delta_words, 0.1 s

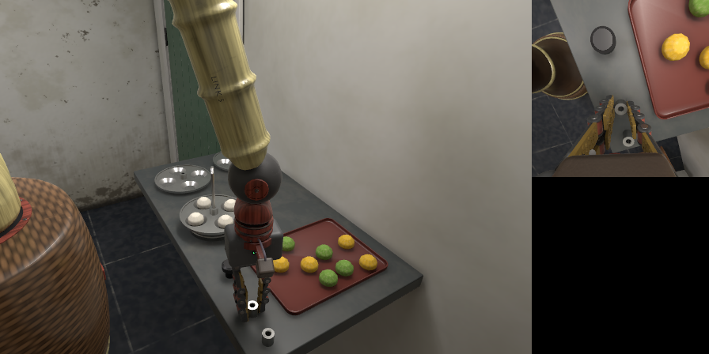R -7 536 467, 0 100 0, 96 0 29, 23. Base. Camera 1323, 2 49 87, 100 -4 0

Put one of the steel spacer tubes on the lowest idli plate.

R away 1 tipaway 0 close 11 B500500500
